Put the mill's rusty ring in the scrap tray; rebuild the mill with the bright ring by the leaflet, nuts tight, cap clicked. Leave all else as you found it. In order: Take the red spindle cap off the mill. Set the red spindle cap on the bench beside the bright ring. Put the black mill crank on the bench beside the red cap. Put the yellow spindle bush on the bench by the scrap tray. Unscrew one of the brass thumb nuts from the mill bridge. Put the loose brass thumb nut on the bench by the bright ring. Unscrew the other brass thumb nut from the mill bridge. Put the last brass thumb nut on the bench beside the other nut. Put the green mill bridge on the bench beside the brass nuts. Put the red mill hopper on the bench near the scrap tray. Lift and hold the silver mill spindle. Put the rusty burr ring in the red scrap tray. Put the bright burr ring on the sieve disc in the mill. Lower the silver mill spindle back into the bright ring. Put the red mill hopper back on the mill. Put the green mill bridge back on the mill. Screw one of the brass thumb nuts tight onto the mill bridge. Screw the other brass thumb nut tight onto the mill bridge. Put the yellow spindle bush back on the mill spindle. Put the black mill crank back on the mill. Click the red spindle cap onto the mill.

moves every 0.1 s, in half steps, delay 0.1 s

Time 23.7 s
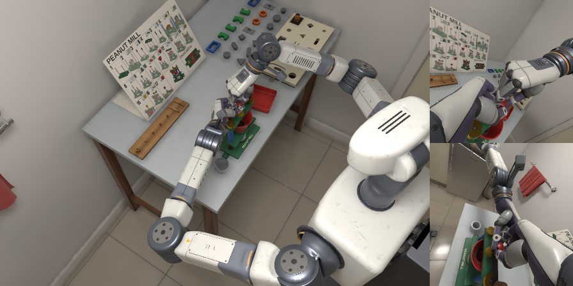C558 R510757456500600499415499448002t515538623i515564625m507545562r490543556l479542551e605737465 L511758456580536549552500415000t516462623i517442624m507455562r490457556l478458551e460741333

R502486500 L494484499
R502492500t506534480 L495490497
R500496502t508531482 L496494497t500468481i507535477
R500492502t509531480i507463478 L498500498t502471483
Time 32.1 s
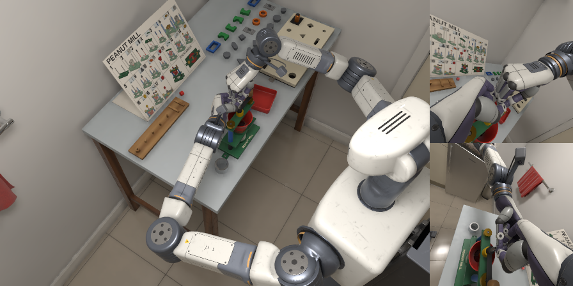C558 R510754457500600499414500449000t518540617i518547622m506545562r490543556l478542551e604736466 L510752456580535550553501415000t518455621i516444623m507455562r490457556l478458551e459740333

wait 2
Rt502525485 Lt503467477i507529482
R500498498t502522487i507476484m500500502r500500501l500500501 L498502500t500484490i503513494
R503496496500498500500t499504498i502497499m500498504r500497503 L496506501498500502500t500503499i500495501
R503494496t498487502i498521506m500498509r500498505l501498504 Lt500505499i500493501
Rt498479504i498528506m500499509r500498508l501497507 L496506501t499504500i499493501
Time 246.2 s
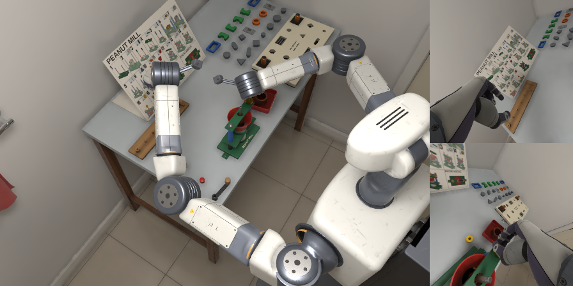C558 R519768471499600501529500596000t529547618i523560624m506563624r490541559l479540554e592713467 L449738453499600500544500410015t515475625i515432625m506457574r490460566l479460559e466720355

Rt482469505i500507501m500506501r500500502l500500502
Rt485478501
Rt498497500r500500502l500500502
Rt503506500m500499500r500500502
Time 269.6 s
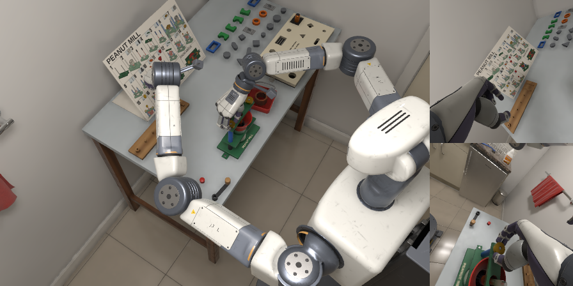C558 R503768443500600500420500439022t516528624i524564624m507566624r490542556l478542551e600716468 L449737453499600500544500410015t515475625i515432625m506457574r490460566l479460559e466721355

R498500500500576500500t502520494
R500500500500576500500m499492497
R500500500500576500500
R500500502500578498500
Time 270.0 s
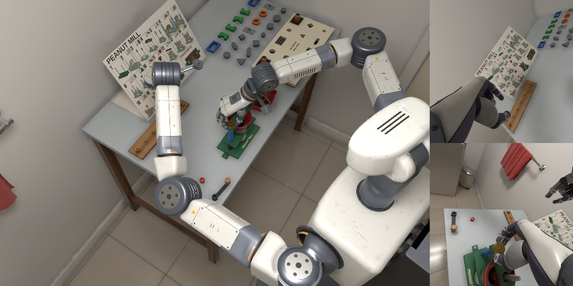C558 R503768443500600500401500489022t516529624i524565625m506567625r490543556l478542551e605709469 L449737453499600500544500410015t515475625i515432625m506457574r490460566l479460559e466721355

R498500502498578500500
R498500502500578500500
R500500502500578500500
R500500502500576500500
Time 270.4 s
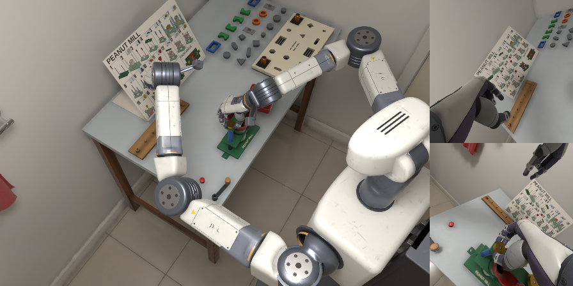C558 R503768443500600500410500543022t516529624i524566625m505567625r490543556l478542551e601707468 L449737453499600500544500410015t515475625i515432625m506457574r490460566l479460559e466721355

R500500502500576500500
R500500502500576500500e432496482
R502500502500578500500t503520493i498491497m500490496
R502500502500578498500t504523492i498489497m500488496
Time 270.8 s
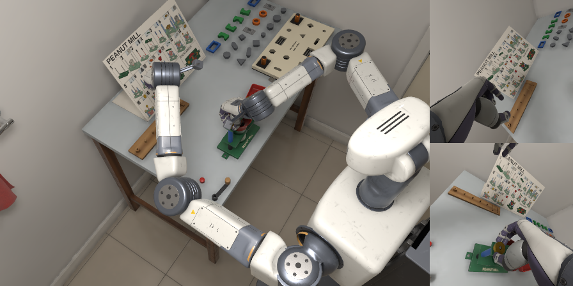C558 R502768443499600499444500583022t515529624i524565624m506567625r490543556l478542551e589708466 L449737453499600500544500410015t515475625i515432625m506457574r490460566l479460559e466721355

R502500502500578498500t505526490i497488497m500487495
R504500503500564498500t507527489i497488496m500486494e446504476
R502500500500488500500
Rt510528489
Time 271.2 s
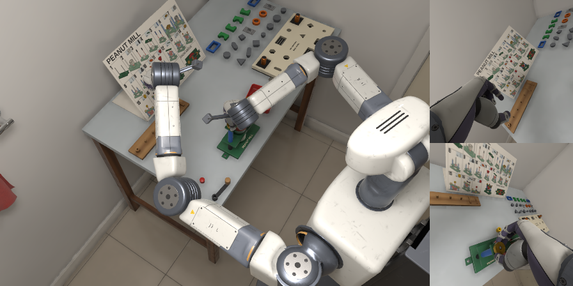C558 R502768443500600500486500599022t512529624i524565624m506567625r490543556l478542551e576709461 L449737453499600500544500410015t515475625i515432625m506457574r490460566l479460559e466721355

hold
R500500502 L502500502
hold
R500498500500502500500
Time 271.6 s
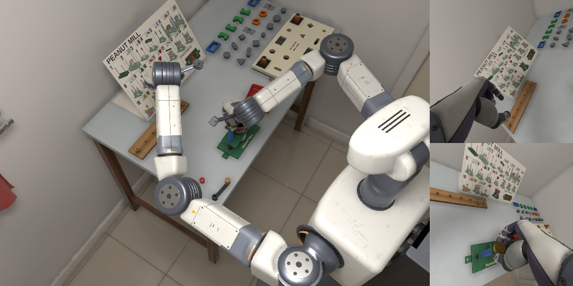C558 R502768443500600500470500595022t516529624i523566624m506567624r490543556l478542551e580708463 L449737453499600500544500410015t515475625i515432625m506457574r490460566l479460559e466720355

R502500502500510500500
R500500502500518500500
R500500500500530500500
R500500500500538500500
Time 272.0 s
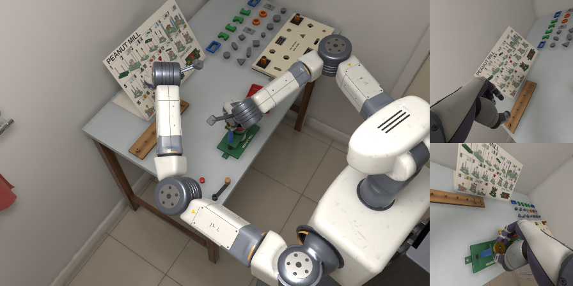C558 R502768443499600500478500598022t515529624i524566624m506567624r490543556l478542551e579709462 L449737453499600500544500410015t515475625i515432625m506457574r490460566l479460559e466720355

R502500502500542500500e467488483
R502500500500542500500t510527489i498487496e467466481
R502498500500532500500e471468482
R502500500500496500500e505502503
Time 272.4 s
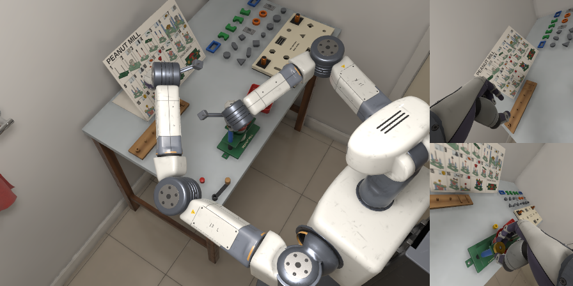C558 R502768443499600500505500600022t512530624i524565624m507567624r490543556l478542551e572707459 L449737453499600500544500410015t515475625i515432625m506457574r490460566l479460559e466721355

R502500500t511527489m499485494
R506500501t504526490m499484494
hold
L500500500
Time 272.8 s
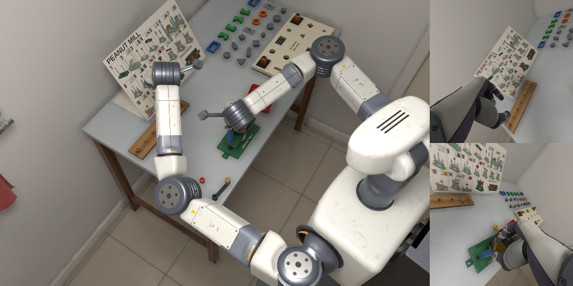C558 R502768443499600500501500600020t521531623i524564624m506567624r490543556l478542551e573707459 L449737453499600500544500410015t515475625i515432625m506457574r490460566l479460559e466721355

R500500500500500500500t500525490m499486494 L502500500
hold
R502500500
hold
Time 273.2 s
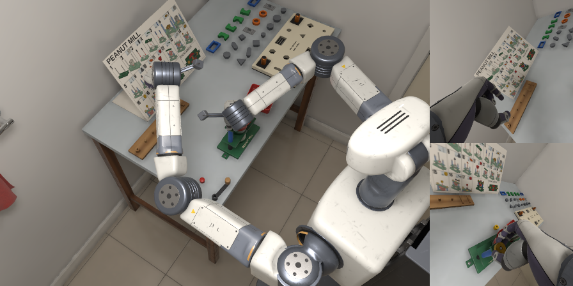C558 R502769443499600500500500600019t520531623i524564624m505567624r490543556l478542551e573707459 L449737453499600500544500410015t515475625i515432625m506457574r490460566l479460559e466721355

R500500500
Rt499525490
R502500500 L502500502
L502500502
hold
Rt499514495i499494498m500492497
R504498501t500501500i500499500m500499500
R506498499t500498500i500502500m500502500
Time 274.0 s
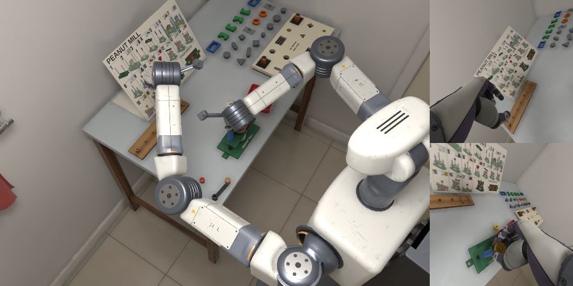C558 R502768443499600500500500600020t520531623i524564624m505567624r490543556l478542551e573707459 L450737454499600500544500410015t515475625i515432625m506457574r490460566l479460559e466721355

Rt500497500i500504500m500504500
Rt499493500i500507500m500506500r500499502l500499501
Rt496491500i499508500r500498504l501498503
Rt496494501i500505501m501501501l501497504
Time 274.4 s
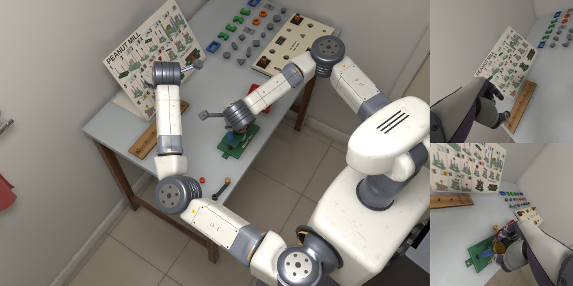C558 R502768443499600500501500600029t520526624i524569624m505571624r490543556l478542551e573707459 L450737454499600500544500410015t515475625i515432625m506457574r490460566l479460559e466721355

Ri500501501m501500501r500499506l500499505
Rt498500500
Rr500500504l501499502
R500490500l500500502
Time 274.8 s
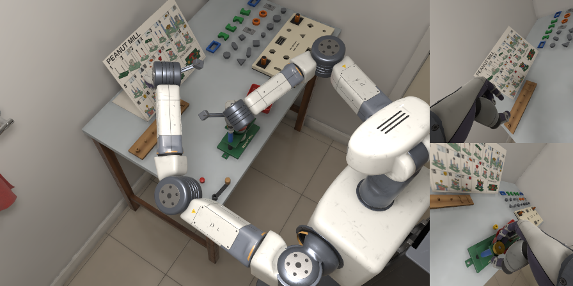C558 R502768443499600500501500600039t516520624i524573625m506573626r490541563l478539557e573707459 L450737454499600500544500410015t515475625i515432625m506457574r490460566l479460559e466721355

R500470500500496500500r500500502l500500502
R499454504500486500500t500502500i500498500m500498500
R501450513500474500500t500507499i499496499m500496499r500500499l501500500
R503454523500466498500t500501501i500499500m500499500r500500501l501500501
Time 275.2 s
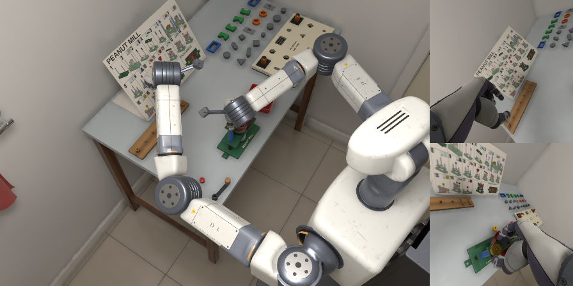C558 R502763443499600500496500600037t515521624i524572625m506573626r490541565l478539559e575704460 L450737454499600500544500410015t515475625i515432625m506457574r490460566l479460559e466721355

R503460533500462498500i500501500m500501500
R504468540500462500500e554478517
R505476546500462500500t500499500i500501500
R504482550502462500500
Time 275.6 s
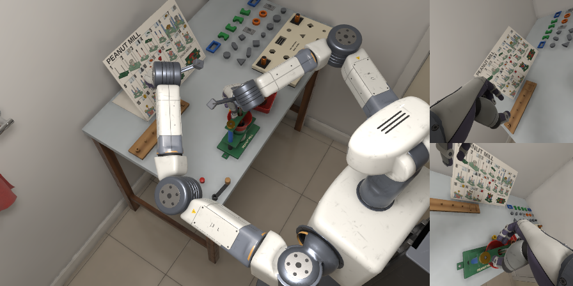C558 R503755449500600500471500596035t515522625i524572625m506572625r490541566l479539560e584699463 L450737454499600500544500410015t515475625i515432625m506457574r490460566l479460559e466721355

R503490552502462500500
R503498552500462500500
R505508554500462500500
R505516552500462500500
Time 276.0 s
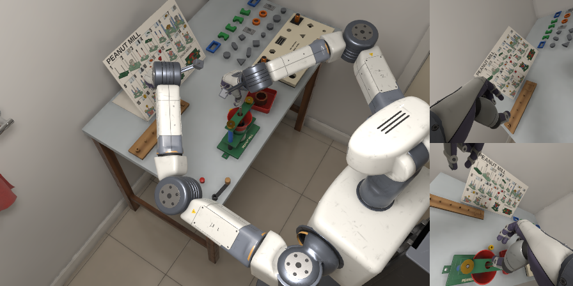C558 R504752460500600501446499584036t515522625i524572625m506572625r490541566l479539560e596700467 L450737453499600500544500410015t515475625i515432625m506457574r490460566l479460559e466721355

R504522548500462500500
R503528544500462500500e538516506
R504534540500464500500
R502538537500462500500
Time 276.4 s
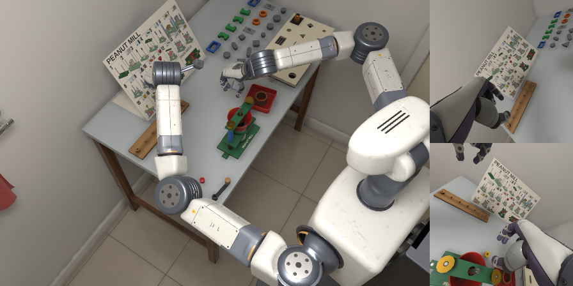C558 R504756470500600500425500566036t515521625i524572625m506572625r490541566l479539560e605704469 L450737454499600500544500410015t515475625i515432625m506457574r490460566l479460559e466721355

R503540533500462500500
R502544529500462500500
R503546525500462502500
R501548523500462502500
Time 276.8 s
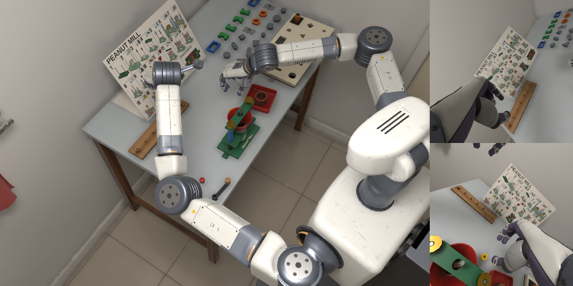C558 R505765477500600500410500544036t515521625i524572625m506572625r490541566l479539560e610709469 L450737454499600500544500410015t515475625i515432625m506457574r490460566l479460559e466721355

R502550521502462500500
R501550516502462500500e492524500
R501552515500462500500
R501552513500462500500
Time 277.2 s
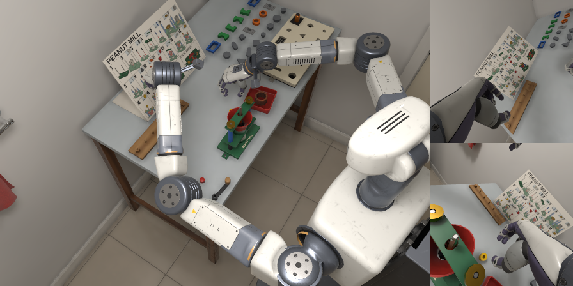C558 R505775481500600500402500518036t515521625i524572625m506572625r490541566l479539560e610714470 L450737454499600500544500410015t515475625i515432625m506457574r490460566l479460559e466721355

R502552511500462500500
R500552508502462500500
R501552506502462500500
R501552504500462500500
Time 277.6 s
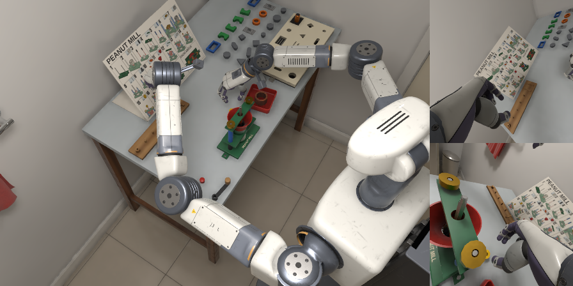C558 R505786484500600500400500491036t515521625i524572625m506572625r490541566l479539560e607722469 L450737454499600500544500410015t515475625i515432625m506457574r490460566l479460559e466721355

R501550504500464500500
R500540502500470500500
R500526500502480500500
R500516500502488500500
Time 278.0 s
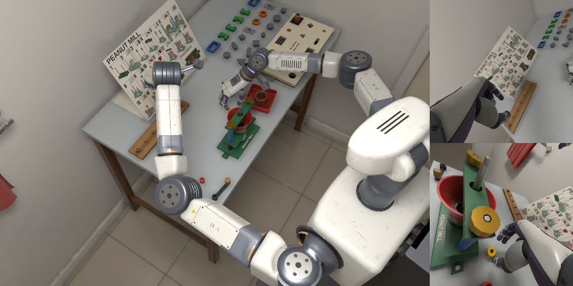C558 R506796484500600500406500466036t515521625i524572625m506572625r490541566l479539560e601731467 L450737454499600500544500410015t515475625i515432625m506457574r490460566l479460559e466721355

R500514500500490500500
R500514500500490500500
R500514502500490500500e486502497
R500510502500492500500
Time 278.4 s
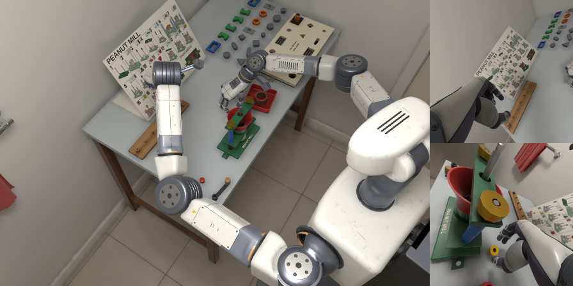C558 R506799484500600500409500459036t515521625i524572625m506572625r490541566l479539560e599733466 L450737453499600500544500410015t515475625i515432625m506457574r490460566l479460559e466721355

hold
hold
hold
R500514500
R498528500
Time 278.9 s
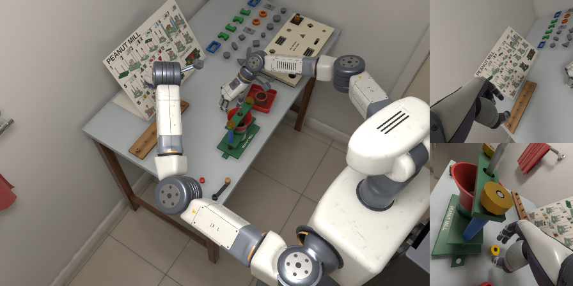C558 R506800484500600500411500455036t515521625i524572625m506572625r490541566l479539560e598733466 L450737454499600500544500410015t515475625i515432625m506457574r490460566l479460559e466721355

R498532500
R498526500
R500514500
hold
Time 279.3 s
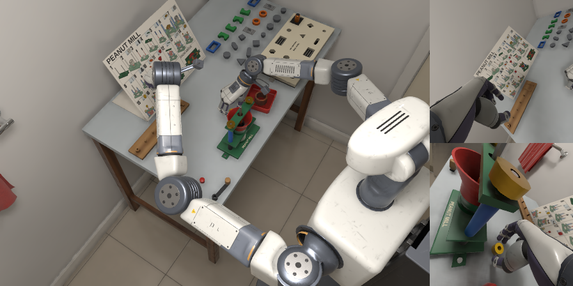C558 R505806485500600500411500455036t515521625i524572625m506572625r490541566l479539560e596736465 L450737454499600500544500410015t515475625i515432625m506457574r490460566l479460559e466721355

R500500500
Rt500507500i500494500m500494500
Rt500513500i500488500m500488500
Ri500488500m500488500
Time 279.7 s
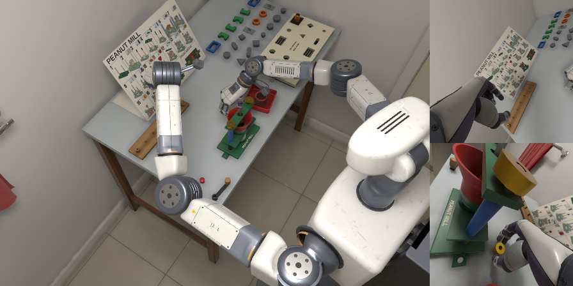C558 R505807484500600500411500455029t515525625i524568625m506569625r490541566l479539560e596737464 L450737454499600500544500410015t515475625i515432625m506457574r490460566l479460559e466721355

Rt500505498i500499499m500498499r500500499l500500499
Rt501511496i499498498m500498497r500500497l500500498
Rt502518494i499495498m500495497l500500497
Ri499493498m500493497r500500497
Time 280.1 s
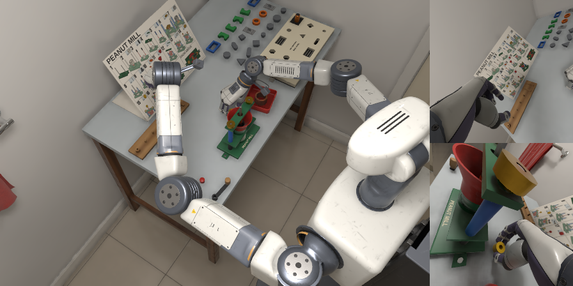C558 R505807484500600500411500455020t515531624i524565625m506565625r490541564l479539558e596737464 L450737454499600500544500410015t515475625i515432625m506457574r490460566l479460559e466721355

Ri499491497m500492497r500500497l501501497
hold
Ri498491498r500500497l501501498
Ri498492498l500500498
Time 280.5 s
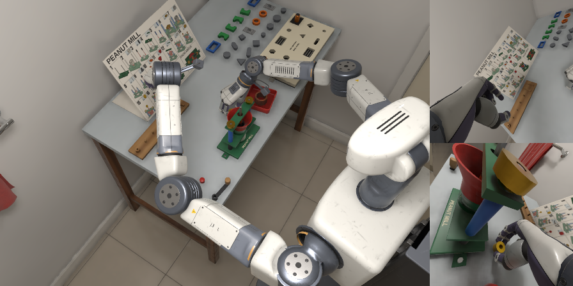C558 R505807484500600500411500455019t515531624i524565625m507565625r490541561l479540555e596737464 L450737454499600500544500410015t515475625i515432625m506457574r490460566l479460559e466721355

Rr499500497l500500498
R500488500500504500500
R500468500500510500500r500501498l500501498
R500442498500518500500
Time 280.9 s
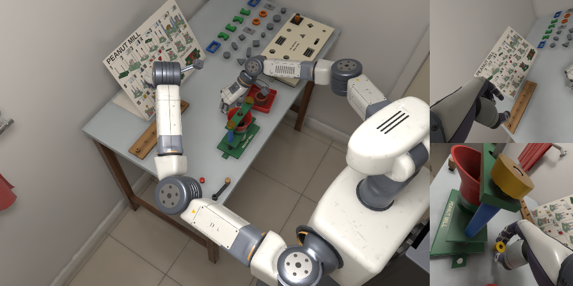C558 R505805484500600500410500457019t515531624i524565625m507565625r490541558l479540553e596736465 L450737454499600500544500410015t515475625i515432625m506457574r490460566l479460559e466721355

R501424496500528500500e537448518
R502414492500536500500r499501499l500501499
R502410490500538500500
R503414484500538500500
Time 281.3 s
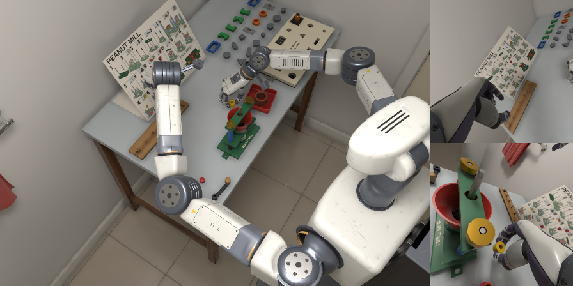C558 R505789483500600500403500477019t515531624i524565625m507565625r490542557l478542551e604727468 L450737454499600500544500410015t515475625i515432625m506457574r490460566l479460559e466721355

R504412482500538500500
R505414477498538500500e525438505
R506416471498538500500
R507420465498538500500
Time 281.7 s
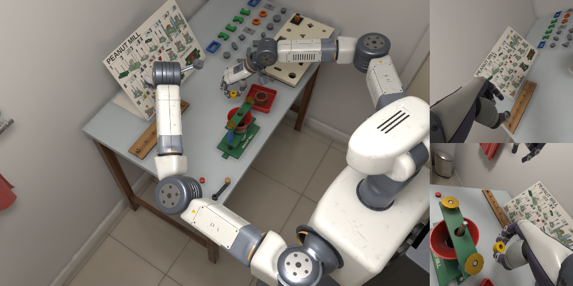C558 R506771479500600501400500504019t515531624i524565625m507565625r490542556l478542551e611714470 L450737454499600500544500410015t515475625i515432625m506457574r490460566l479460559e466721355

R509422459498538500500
R509428449500538500500
R510436441500540500500
R514452435498538500500e495460495
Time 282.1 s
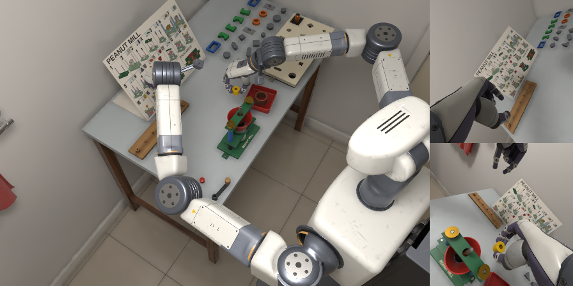C558 R508756470500600501405499531019t515531624i524565625m507565625r490542556l478542551e614705469 L450737454499600500544500410015t515475625i515432625m506457574r490460566l479460559e466721355

R513472429498536500500
R511496439498530498500
R506520462498522498500
R503526486498512500500
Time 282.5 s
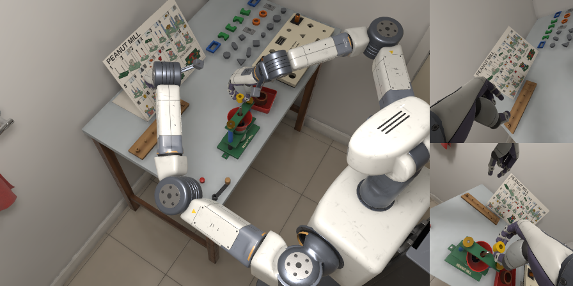C558 R511751457500600500415500552019t515531624i524565625m507565625r490542556l478542551e612699468 L450737453499600500544500410015t515475625i515432625m506457574r490460566l479460559e466721355

hold
hold
hold
R500500498
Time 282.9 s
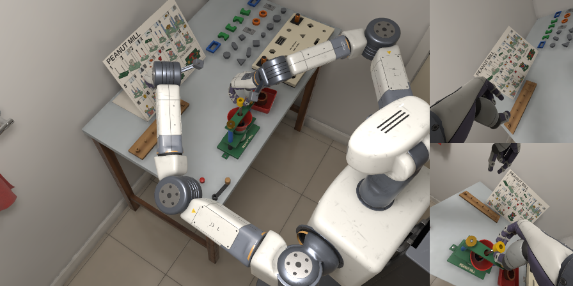C558 R511754456500600500417500555019t515531624i524565625m507565625r490542556l478542551e611700469 L450737454499600500544500410015t515475625i515432625m506457574r490460566l479460559e466721355

hold
R500504498
R500508498
R500510498
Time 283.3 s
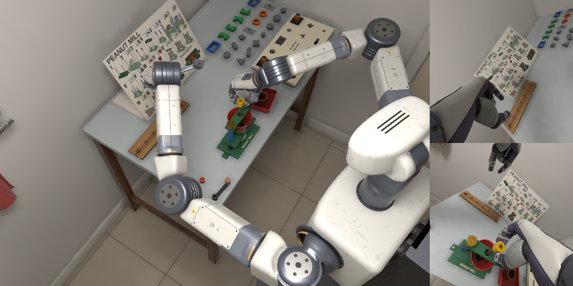C558 R511755456500600500417500555019t515531624i524565625m507565625r490542556l478542551e611700469 L450737454499600500544500410015t515475625i515432625m506457574r490460566l479460559e466721355

R500512498
R500512498
R500512500
R500510500
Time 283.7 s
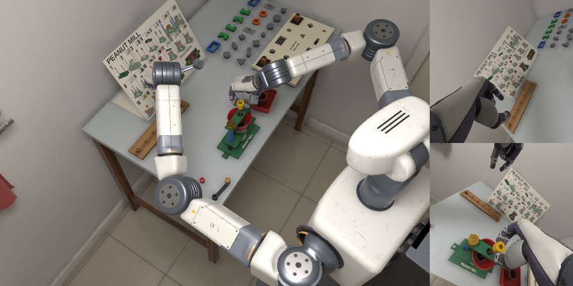C558 R511757455500600500416500555019t515531624i524565625m507565625r490542556l478542551e611701469 L450737453499600500544500410015t515475625i515432625m506457574r490460566l479460559e466721355

R500510500
R500510500
R500512500
R500512500
